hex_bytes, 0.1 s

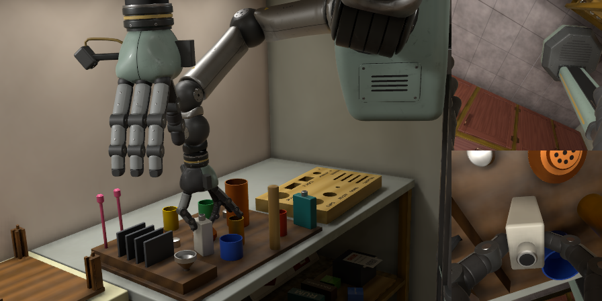R -83 508 1348, 3 100 2, 87 -3 50, 26, tips 0 -23 144, 23 94 137, 0 21 145, -23 94 137. L -92 167 716, 0 100 0, 24 0 97, 126, tips 0 76 145, 23 -74 147, 0 -74 147, -23 -74 147. Base. Camera 599, -1 24 97, 100 5 0

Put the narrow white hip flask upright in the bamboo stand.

800800800800800800E94800800800800800800800800800800800800800800800800800800000800800800800800800800800800800800800800800800
